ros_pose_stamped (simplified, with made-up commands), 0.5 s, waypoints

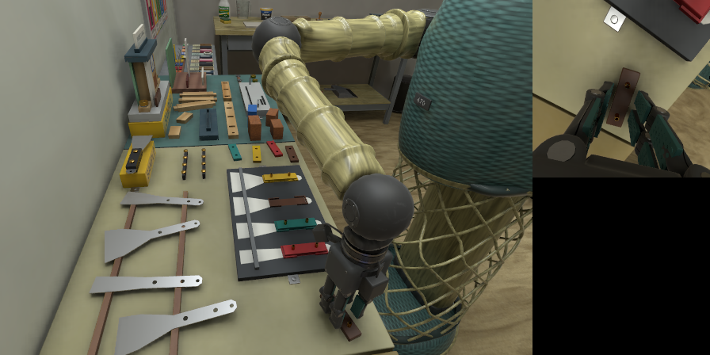R 559 379 35, 0 -1 -100, -98 -20 0, 33. Base. Camera 778 635 523, -21 -78 -59, -97 23 4
pose: {position: {x: 0.5594, y: 0.3793, z: 0.0350}, orientation: {x: 0.774, y: -0.633, z: 0.003, w: 0.002}}
gripper: {position: 0.0334}
base: {forward: 0.0000, left: 0.0000, turn_left: 0.000}

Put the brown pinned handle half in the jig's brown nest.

pose: {position: {x: 0.5592, y: 0.3799, z: 0.0221}, orientation: {x: 0.774, y: -0.633, z: 0.004, w: 0.001}}
gripper: {position: 0.0174}
